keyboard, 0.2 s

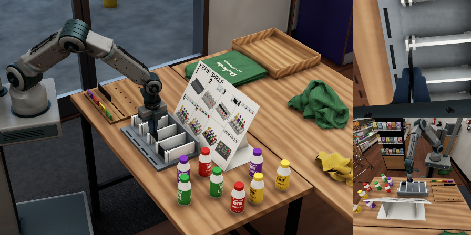R -100 1344 1816, 0 100 1, 85 0 52, 4. Base. Camera 1438, 0 58 82, 100 0 0

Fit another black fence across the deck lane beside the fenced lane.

> f6 x4
